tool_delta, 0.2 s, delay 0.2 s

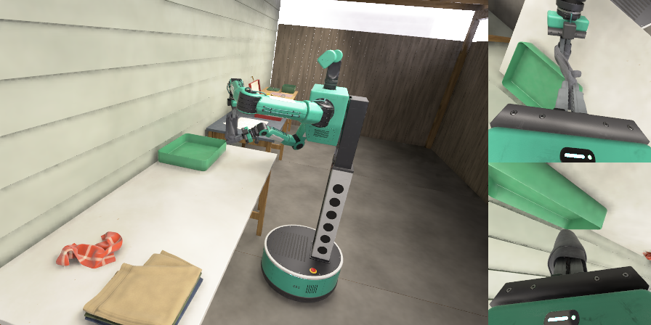R -7 652 1863, -90 43 -7, 29 47 -84, 4. L -22 459 1773, 0 96 29, 21 28 -94, 6. Base. Camera 845, 4 40 92, 100 -10 0

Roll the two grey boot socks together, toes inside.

R500501500500501534499 L505507506503501499499
